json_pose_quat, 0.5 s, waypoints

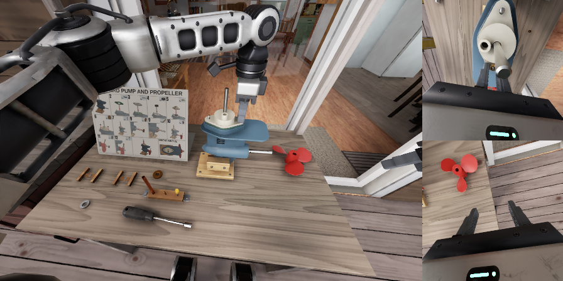R 357 -439 232, 34 0 -94, 0 -100 0, 66. L 475 -51 267, 0 0 -100, 99 -10 0, 16. Base. Head 5 45. Camera 121 7 510, 71 6 -71, 9 -100 0
{"right": {"position": [0.357, -0.439, 0.232], "rotation": [0.000, -0.985, 0.000, -0.172], "gripper": 0.066}, "left": {"position": [0.475, -0.051, 0.267], "rotation": [0.001, 0.742, 0.670, 0.000], "gripper": 0.016}, "base": [0.000, 0.000, 0.000], "head": [0.089, 0.783]}

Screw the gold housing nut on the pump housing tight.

{"left": {"position": [0.478, -0.051, 0.267], "rotation": [0.001, 0.457, 0.889, 0.001]}}
